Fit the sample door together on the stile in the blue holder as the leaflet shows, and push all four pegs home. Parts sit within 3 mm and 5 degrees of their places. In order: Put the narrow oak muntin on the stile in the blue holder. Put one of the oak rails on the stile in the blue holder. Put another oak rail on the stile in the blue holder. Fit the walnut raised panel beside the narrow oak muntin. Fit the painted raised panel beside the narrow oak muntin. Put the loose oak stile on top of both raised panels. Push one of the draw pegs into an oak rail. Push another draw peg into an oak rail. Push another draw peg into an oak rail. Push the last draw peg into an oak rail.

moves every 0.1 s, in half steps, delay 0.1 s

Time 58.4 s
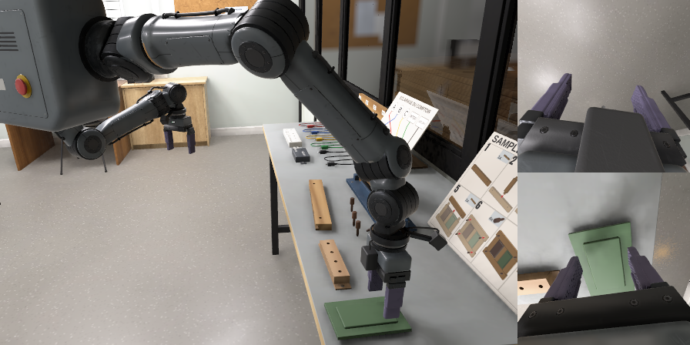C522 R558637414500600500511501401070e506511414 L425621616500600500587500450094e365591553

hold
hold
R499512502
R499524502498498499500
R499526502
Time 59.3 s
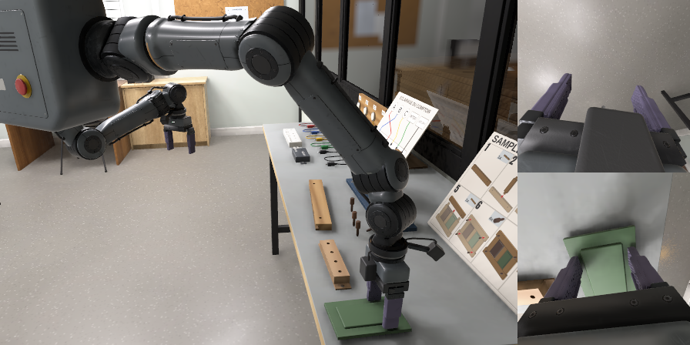C522 R558643414500600500512500401070e509515417 L425621616500600500587500450094e365591553

hold
hold
R500502500500500500482
hold
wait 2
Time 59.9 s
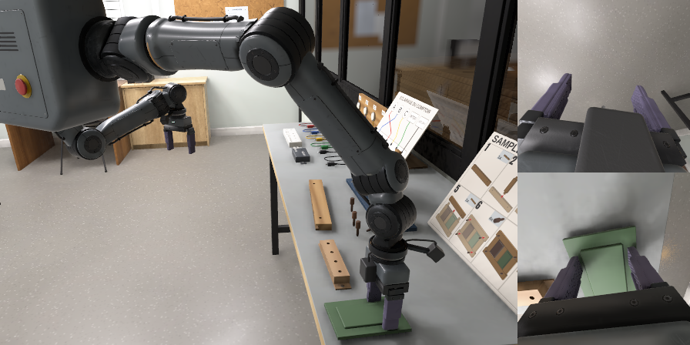C522 R558643414500600500512500401061e509515417 L425621616500600500587500450094e365591553

R500504500
hold
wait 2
R502472505500500496500
R505440515501500492500
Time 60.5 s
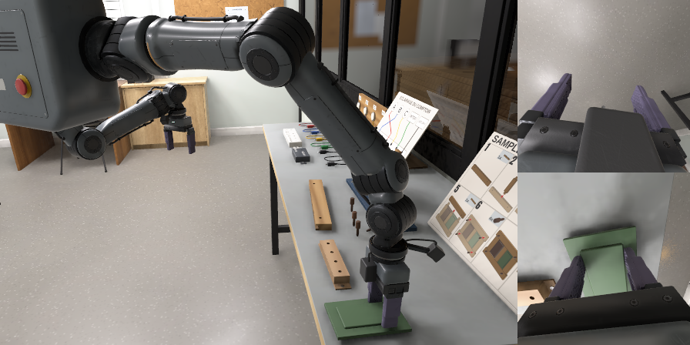C522 R558641415501600500512499401061e508513415 L425621616500600500587500450094e365591553

R514422531501502481500e457452451
R521418553503502469500
R525420574504500463500
R527424585504500461500
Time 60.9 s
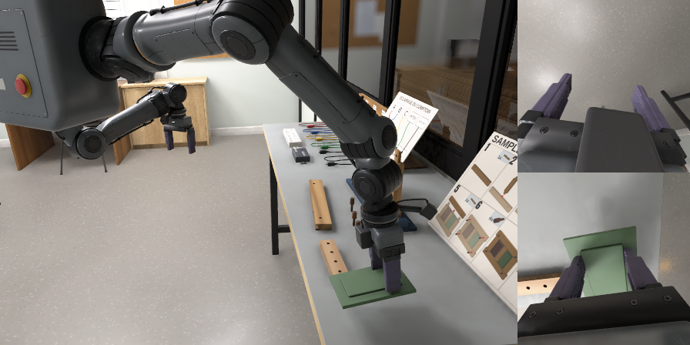C522 R563624425523597501511498401061e497502405 L425621616500600500587500450094e365591553

R531426591504502461500
R531428593504502463500
R530430595504500467500e492502493
R527432596503500469500
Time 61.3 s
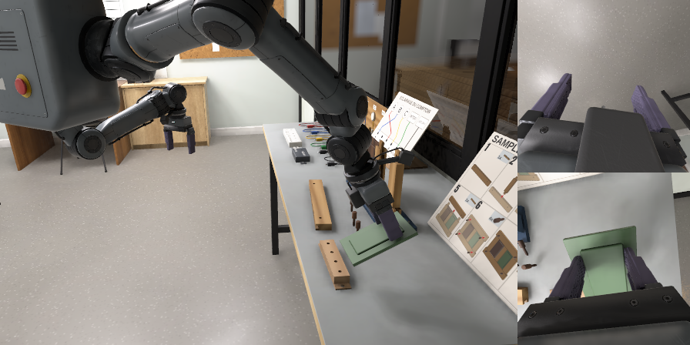C522 R569607446549587503509498400061e493500402 L425621616500600500587500450094e365591553

R527432596503502469500
R529434597503500469500
R529436599503500471500
R527436598503500471500
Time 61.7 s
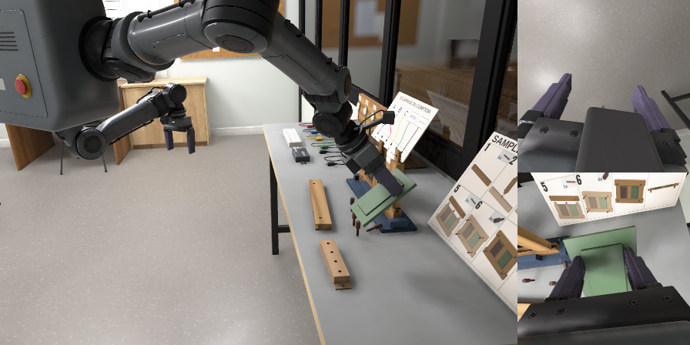C522 R576592468568573504508498400061e498502406 L425621616500600500587500450094e365591553

R529436599503500469500e538532534
R528438601503502469500e539540543
R528438601503502469500
R528438601504500467500
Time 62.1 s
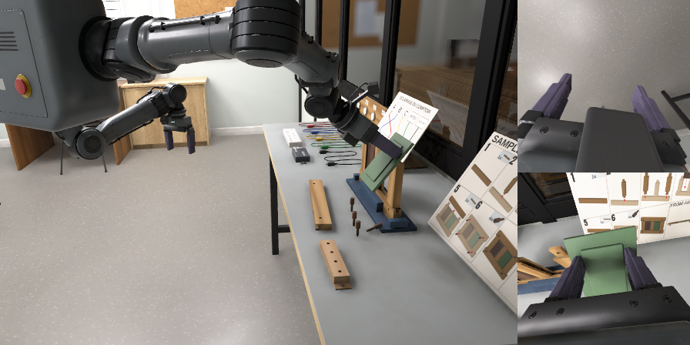C522 R582578490583555505507498400061e508510415 L425621616500600500587500450094e365591553

R527440602504500463500
R524444599504500463500
R517462573503500471500
R511478543503500482500
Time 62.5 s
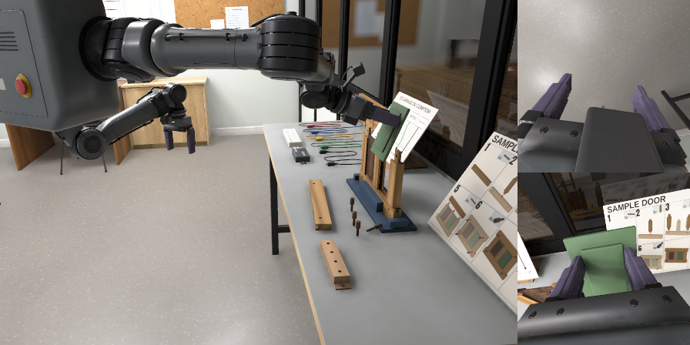C522 R587567510594532506506499400061e515518427 L425621616500600500587500450094e365591553

R506486528501498485500
R506488528501498485500
R506486528501500485500
R506486528501500485500
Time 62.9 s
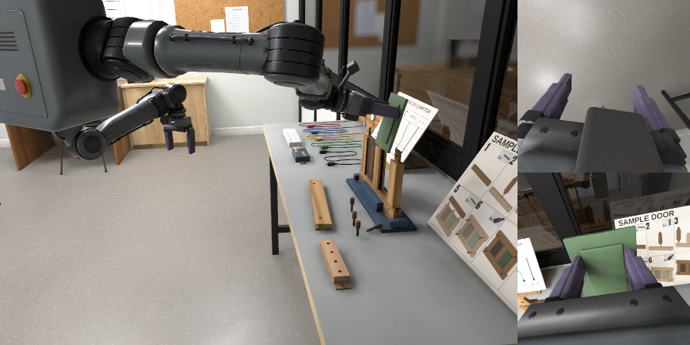C522 R589564517597522506507499400061e517521431 L425621616500600500587500450094e365591553

R507486526501500485500
R509490527502500484500
R509496527503500482500e520530565
R509498527503500480500
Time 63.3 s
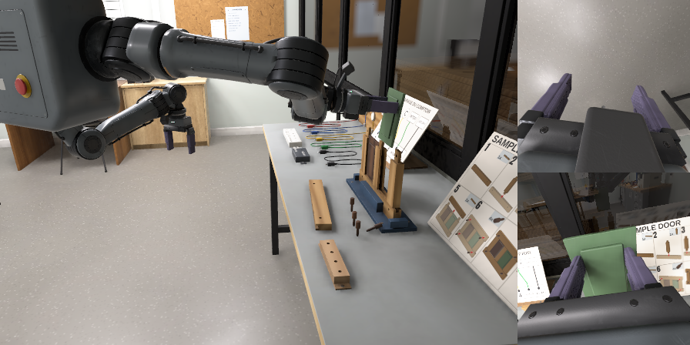C522 R590563523599512506506499400061e520527440 L425621616500600500587500450094e365591553

R511496528503500480500
R505504519501500485500
R502508511501500492500
R502508505
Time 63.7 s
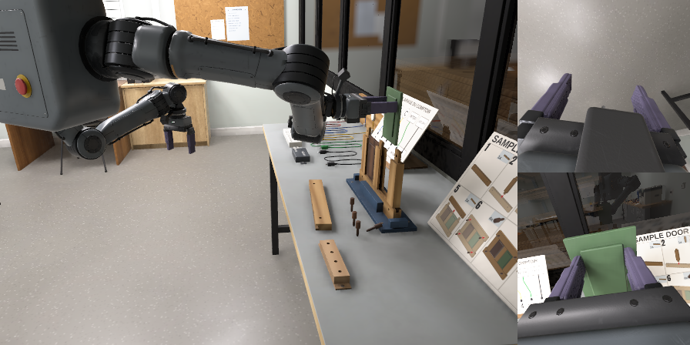C522 R591564527600501507507500400061e522531452 L425621616500600500587500450094e365591553

hold
hold
hold
R501502498
R501506498
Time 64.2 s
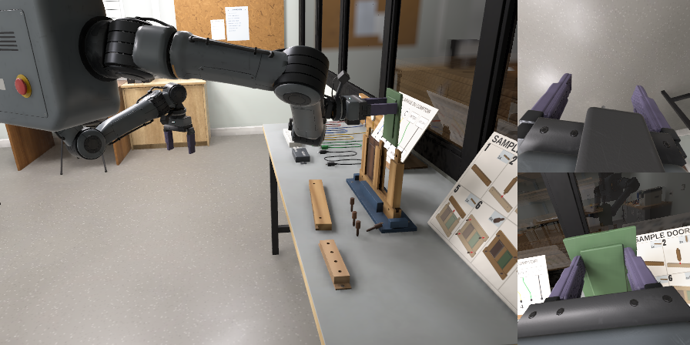C522 R592565527600501507507500400061e522532452 L425621616500600500587500450094e365591553

R503508499499500497500
R502510501
R500512500
R500512500
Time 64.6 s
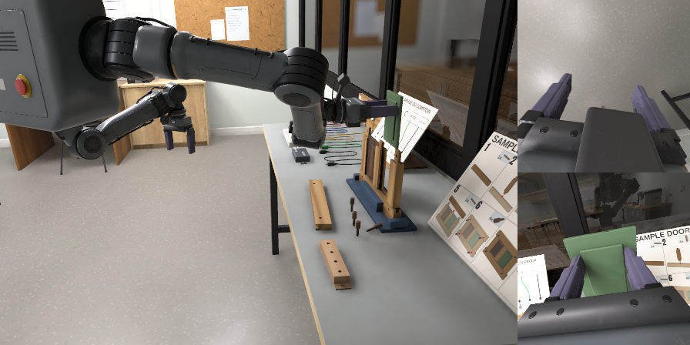C522 R592567527600500507507500400061e522533453 L425621616500600500587500450094e365591553

R500510500
R500510500
R500510500
R500510500
